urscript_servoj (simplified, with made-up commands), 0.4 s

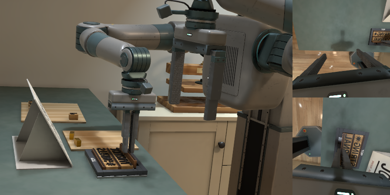R joints 88 6 -94 103 -93 86 16, 498 84 53, 0 0 -100, 99 -17 0, 8. L joints 110 66 -91 107 -77 104 -137, 528 423 261, 0 0 -100, 0 -100 0, 128. Torso joints 683. Base. Camera 1073 1214 467, -47 -86 -20, -88 46 9
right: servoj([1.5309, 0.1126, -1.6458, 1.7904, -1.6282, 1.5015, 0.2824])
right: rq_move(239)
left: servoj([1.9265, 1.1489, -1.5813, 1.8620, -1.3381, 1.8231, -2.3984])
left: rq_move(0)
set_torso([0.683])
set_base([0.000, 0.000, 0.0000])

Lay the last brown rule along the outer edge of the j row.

right: servoj([1.5181, 0.1129, -1.6572, 1.7894, -1.6459, 1.4923, 0.2827])
right: rq_move(255)
set_base([0.000, 0.000, -0.0005])
